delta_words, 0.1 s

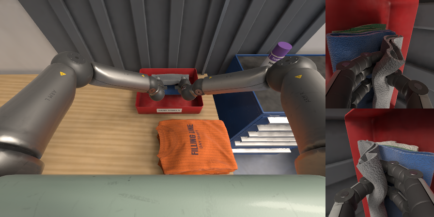R 126 639 601, -1 58 82, 1 82 -58, 6, tips 0 -10 147, 23 4 147, 0 14 148, -23 5 147. L -29 640 597, 0 59 81, -1 -81 59, 6, tips 0 11 146, 23 -4 146, 0 -13 148, -23 -4 147. Base. Head 0 57. Camera 1526, 0 84 54, 100 0 0

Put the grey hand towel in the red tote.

R down 2 near 1 close 6t500520491i500494497m500488496r500492497 L down 2 near 1 tipaway 0 close 6t500484492i500506498m500510497r500507497 B500500500
